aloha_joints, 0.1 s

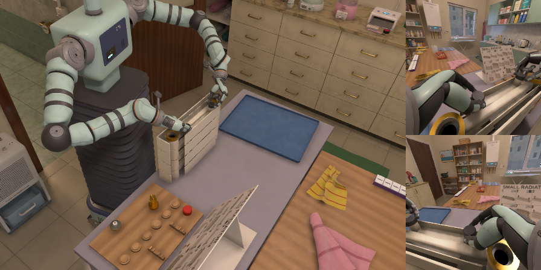R joints 32 66 -49 128 35 -56 133, 452 -155 1097, 26 69 -67, 94 -35 0, 11, tips 10 24 104, 14 57 106, 5 38 52. L joints 62 47 -70 90 112 -31 35, 498 15 1096, -31 -67 -67, -91 41 0, 12, tips 15 -22 105, 13 -54 105, 6 -38 52. Torso joints 405. Base. Camera 821 -1034 1968, -23 68 -69, 93 36 4
[1.090, 0.826, -1.219, 1.571, 1.955, -0.538, 0.616, 0.15, 0.015, -0.022, 0.105, 0.013, -0.054, 0.105, 0.006, -0.038, 0.052, 0.566, 1.145, -0.855, 2.226, 0.605, -0.969, 2.327, 0.13, 0.010, 0.024, 0.104, 0.014, 0.057, 0.106, 0.005, 0.038, 0.052, 0.405, 0.000, 0.000, 0.000]

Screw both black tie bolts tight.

[1.091, 0.827, -1.213, 1.570, 1.972, -0.552, 0.607, 0.00, 0.015, -0.021, 0.105, 0.013, -0.054, 0.105, 0.006, -0.038, 0.052, 0.562, 1.140, -0.852, 2.229, 0.596, -0.980, 2.337, 0.00, 0.010, 0.024, 0.104, 0.014, 0.057, 0.106, 0.005, 0.037, 0.054, 0.405, 0.000, 0.000, 0.000]
